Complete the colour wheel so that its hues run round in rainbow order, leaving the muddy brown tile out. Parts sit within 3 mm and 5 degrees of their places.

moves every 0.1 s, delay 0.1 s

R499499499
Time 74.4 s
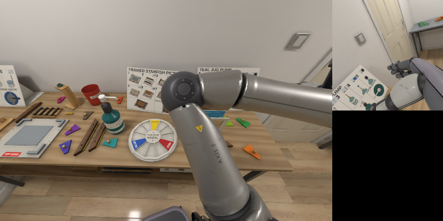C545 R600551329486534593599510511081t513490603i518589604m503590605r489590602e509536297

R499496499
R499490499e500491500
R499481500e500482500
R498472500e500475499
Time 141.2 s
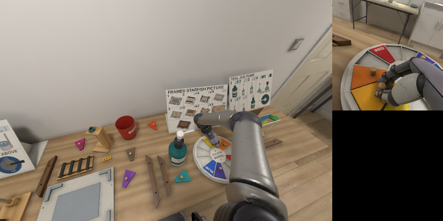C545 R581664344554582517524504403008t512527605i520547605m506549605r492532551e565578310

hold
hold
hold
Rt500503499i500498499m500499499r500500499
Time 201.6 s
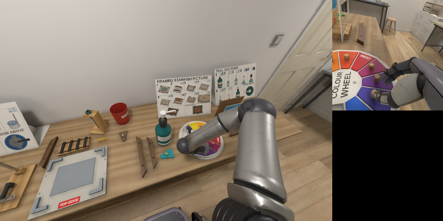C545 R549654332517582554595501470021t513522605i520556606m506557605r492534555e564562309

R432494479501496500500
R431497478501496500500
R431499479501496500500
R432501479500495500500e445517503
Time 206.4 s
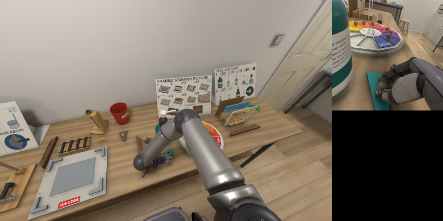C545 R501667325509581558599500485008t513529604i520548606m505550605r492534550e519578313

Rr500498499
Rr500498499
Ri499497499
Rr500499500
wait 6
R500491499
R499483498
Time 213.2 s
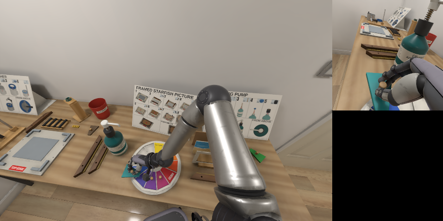C545 R460649296456582463425490566008t513529604i520548606m505550605r492531549e531554311

B499455522
B499461520
B500467516
B500473513
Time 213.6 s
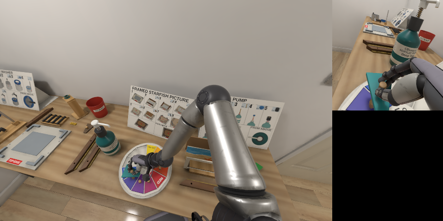C545 R460649296456582463425490566008t513529604i520548606m505550605r492531549e532554312

B500480510
B499488506
hold
hold
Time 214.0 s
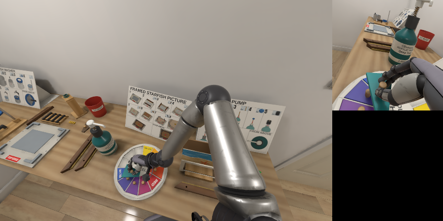C545 R460649296456582463425490566008t513529604i520548606m505550605r492531549e533554312

hold
hold
hold
hold
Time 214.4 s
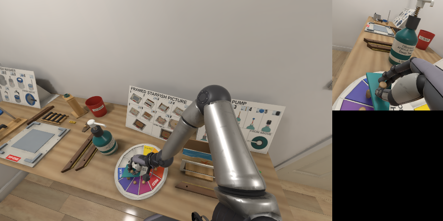C545 R461649296456582463425490566008t513529604i520548606m505550605r492531549e534554312

hold
hold
R497497509
R494495520500501500500
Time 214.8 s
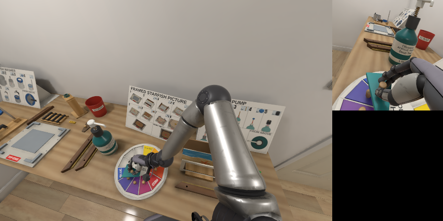C545 R461649296456582463425490566008t513529604i520548606m505550605r492531549e534554312

R489494534500501501500
R486495543500502501500
R487500540499502502500
R490505531
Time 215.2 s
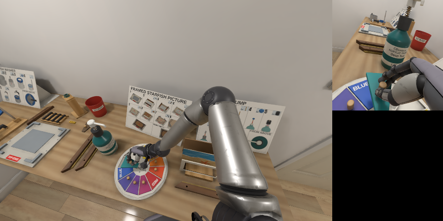C545 R457647308455581463426489567008t513529604i520548606m505550605r492531549e538555313

R495506517500502501500
R498503507
hold
hold
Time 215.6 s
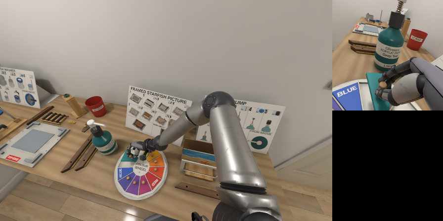C545 R455649314453580463428489568008t513529604i520548606m505550605r492531549e540560314

hold
hold
R499500499
R498499498
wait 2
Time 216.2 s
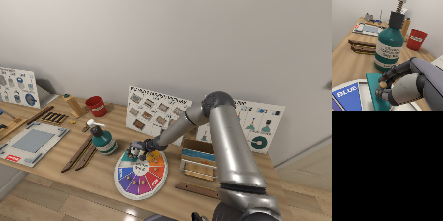C545 R455649314453580464428489568008t513529604i520548606m505550605r492531549e540560314

R500500499
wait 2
R491504498
R482509497500499500500
R478514496
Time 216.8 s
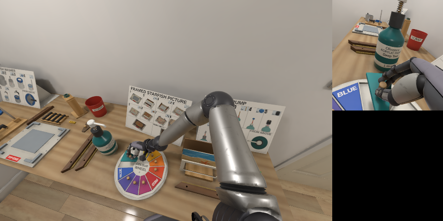C545 R454649314453580464428489568008t513529604i520548606m505550605r492531549e539561314

R479516496
R485517497
R490517498
R495515498
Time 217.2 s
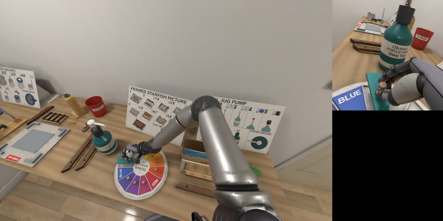C545 R447655313453580463427489568008t513529604i520548606m505550605r492531549e532566315

R498514499
R499512499
R500510499
R501507498
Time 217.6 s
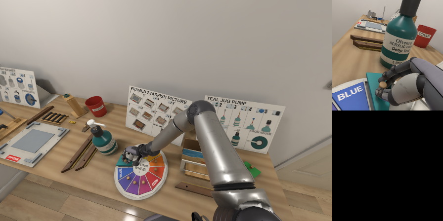C545 R446660313453580463427489568008t513529604i520548606m505550605r492531549e529571315

R503505498
R504503499
R505501499
R504500498500500499500
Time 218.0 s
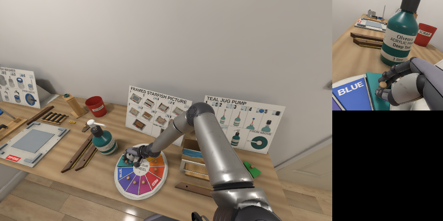C545 R447663313453580463427489568008t513529604i520548606m505550605r492531549e530572315

R502501498499500497500
R500502499499500495500
R498503500498500493500
R498503500498500493500
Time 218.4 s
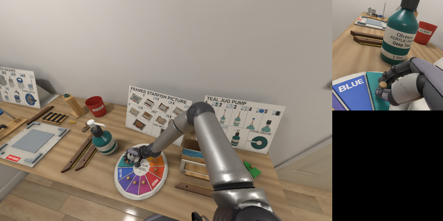C545 R448663312455581463427491568008t513529604i520549606m505551605r492531549e529571315

R497502500499500493500
R498501499
R499500499500500498500
hold
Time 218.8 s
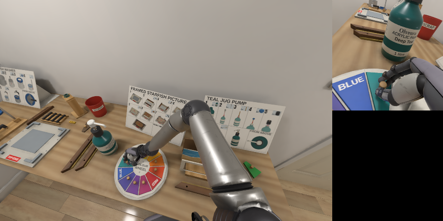C545 R447664312462584461427498568008t513529604i520549606m505551605r492531549e525569314

hold
Rt501504499i499497499m500498499
Rt500501500i500499500m500499500
Rt500499500i500501500m500501500
Rt500498500i500502500m500502500
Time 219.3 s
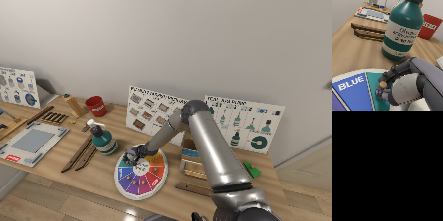C545 R447664312462584461427498568009t513528604i520549606m505551605r492531549e525569314

Rt500497500i500504500m500504500
Rt500496500i500505500m500505500
Ri500506500m500503500r500501503
Rr500501504
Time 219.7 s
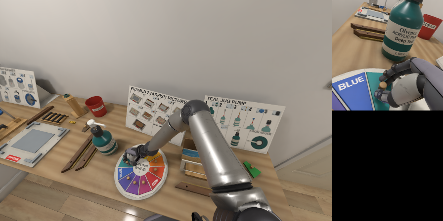C545 R447664312462584461427498568017t512525604i520554606m505555605r492531549e525569314

Rt500498500
Ri500500499r500501503
R499498499r500501503
R500491499
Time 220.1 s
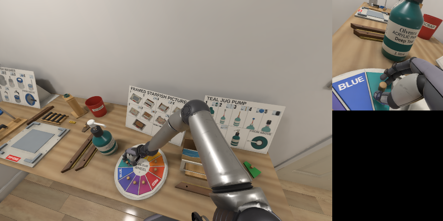C545 R447664312462584461427498568021t512523604i520556605m505556605r492533554e525569314

R500483498500501500500
R500475496498508501500
R501471493497517503500
R506469491497527503500
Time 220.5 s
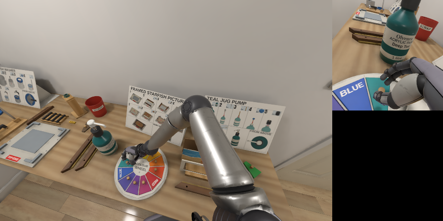C545 R447658312459583462430499572021t512523604i520556605m505556605r492533555e524564313

R512469490498534503500
R518471491499537502500
R522473491499538502500
R524475491499539501500
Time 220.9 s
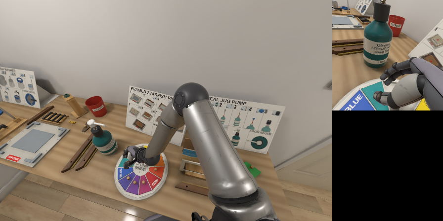C545 R451647310444580479464499593021t512523604i520556605m505556605r492533555e517549307

R525476491500539501500
R526478491500539501500
R528479491500539501500
R529480492501539501500
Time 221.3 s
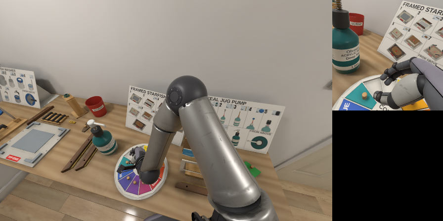C545 R460639308439579508511499599021t512522604i520556605m505556605r492533555e512541302

R530481492501539502500
R531481493501538503500
R532482493502538503500
R533482494502538503500
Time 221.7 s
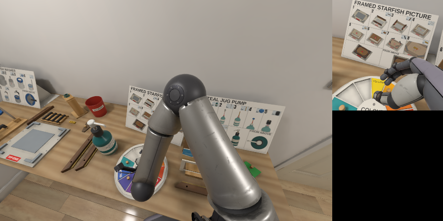C545 R472632306448577536556499583021t512522604i520556605m505556605r492533555e511539300

R534483494502539502500
R535484495502539502500
R537485495502539502500
R539486496503538502500
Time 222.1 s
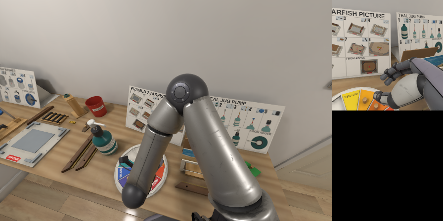C545 R486626305468575558587499549021t512522604i520556605m505556605r492533555e512539300

R540486497503538501500
R541487497502537501500e520494503
R542487498502537500500e519485497
R545488499502536500500e523484496
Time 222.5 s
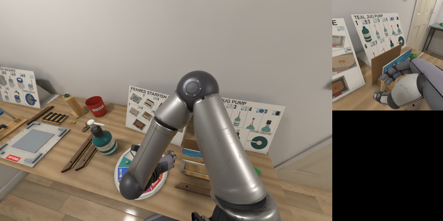C545 R501621305497573568600500505021t512522604i520556605m505556605r492533555e518538302

R547489499502536500500
R550490500502535500500
R553491501501535499500
R556492501501535499500
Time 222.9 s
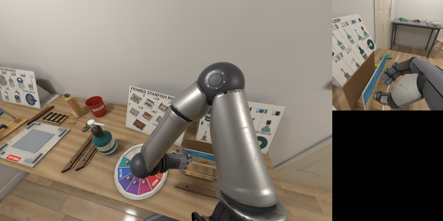C545 R520617305527571565593500462021t512522604i520556605m505556605r492533555e528534302

R559493501501534499500
R562495502501533499500
R564497503501531499500
R567499504500530500500e567507480
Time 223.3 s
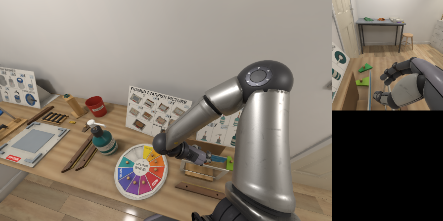C545 R542615305551571549569500428021t512522604i520556605m505556605r492533555e548532300

R569502504500528500500e559505475
R571505505499526500500e549503473
R571508506500524500500e541504473
R571512507500521501500
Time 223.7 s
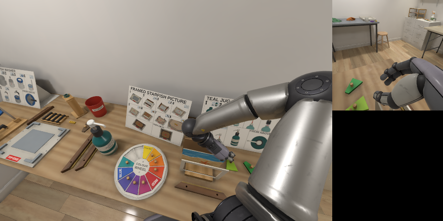C545 R567616306564571528540499408021t512522604i520556605m505556605r492533555e569534292

R572517508499520502500e528509483
R571524509499518504500e518511492
R568531511500516505500
R560541513500515506500
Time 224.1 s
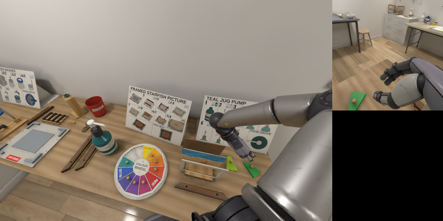C545 R592623309566574510516499401021t512522604i520556605m505556605r492533555e580537286

R551549515500516507500
R535556515500517505500
R519558514501519503500
R504551512501518501500
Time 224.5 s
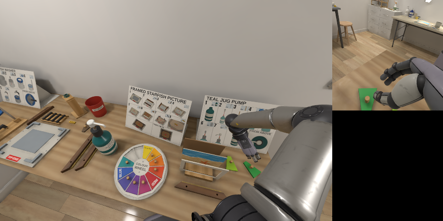C545 R609641313561579496495499400021t512522604i520556605m505556605r492533555e586551289

R496539509501515501500
R494523506
hold
R498502500501501500500
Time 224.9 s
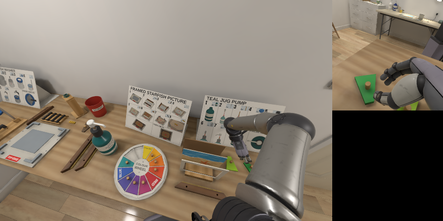C545 R608654315558580486479499402021t512522604i520556605m505556605r492533555e584566296

hold
hold
R508503493t500498500i500503500m500503500
R516506486
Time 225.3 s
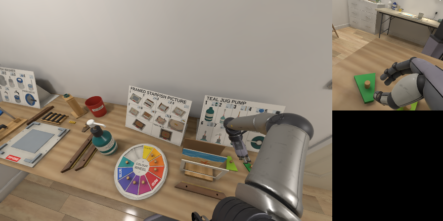C545 R608655316558580487478500402021t512522604i520556605m505556605r492533555e584566297

R521511481
R520513482
R515516486
R509518492
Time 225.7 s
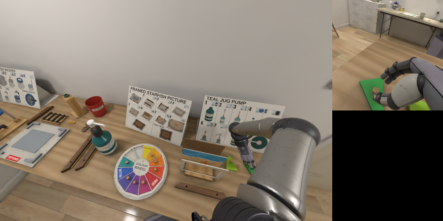C545 R615659310558580487478500402026t512521604i520559605m505559605r492533555e587568294

R504517496
R501515499
R500512499
R499510499
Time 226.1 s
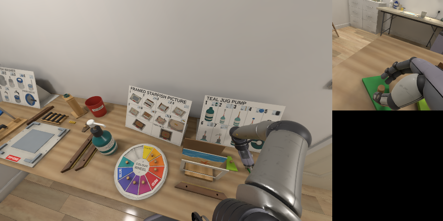C545 R617665308558580486478500402026t512521604i520559605m505559605r492533555e586572295

R499506499
R499502500501500500500
R499500500
hold
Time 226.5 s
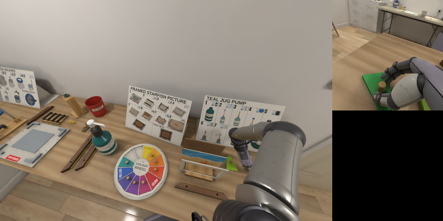C545 R617667308559580487478500402026t512521604i520559605m506559605r492533555e585574296

hold
Rt500505500i500496500m500495500
hold
Rt500505500
Rt500504500i500496500m500495500
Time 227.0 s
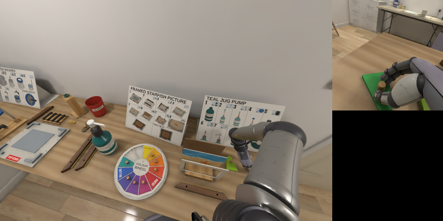C545 R617667308558580487478500402019t512524604i520556605m506555605r492533555e586574296

Rt500504500i500496500m500495500
Rt500504500i500496500m499495500
Rt500504500i500496500m499495500
Rt500499500i500496500m500495500
